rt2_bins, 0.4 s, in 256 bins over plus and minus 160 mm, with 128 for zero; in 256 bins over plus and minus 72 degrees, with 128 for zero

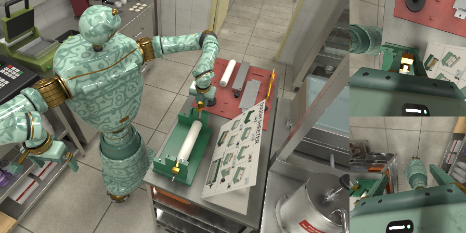R 359 -358 1140, 0 0 -100, -77 -64 0, 110. L 438 279 1069, -10 23 -97, 91 41 0, 30. Base. Camera 866 -313 1780, -47 46 -75, 68 73 1

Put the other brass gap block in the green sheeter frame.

0 128 128 128 128 128 128 0 128 131 116 127 127 128 210 128 128 128
